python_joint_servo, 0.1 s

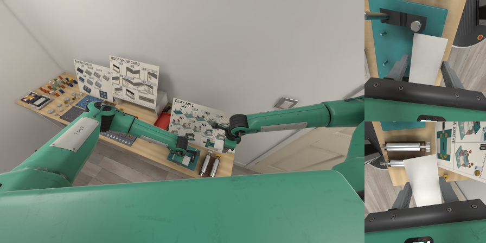R joints 85 57 -122 128 -116 65 8, 392 -259 213, 0 0 -100, 94 -35 0, 55. L joints 68 10 -122 98 -120 60 -15, 387 -17 62, 0 -1 -100, -89 45 0, 68. Torso joints 910. Base. Camera 129 -7 841, 58 -4 -82, -6 -100 0
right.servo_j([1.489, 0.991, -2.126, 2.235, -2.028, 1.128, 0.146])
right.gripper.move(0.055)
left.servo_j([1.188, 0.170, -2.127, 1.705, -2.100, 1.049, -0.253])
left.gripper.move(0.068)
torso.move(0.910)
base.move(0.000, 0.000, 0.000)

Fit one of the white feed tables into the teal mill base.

right.gripper.move(0.045)
left.servo_j([1.230, 0.186, -2.105, 1.769, -2.075, 1.084, -0.239])
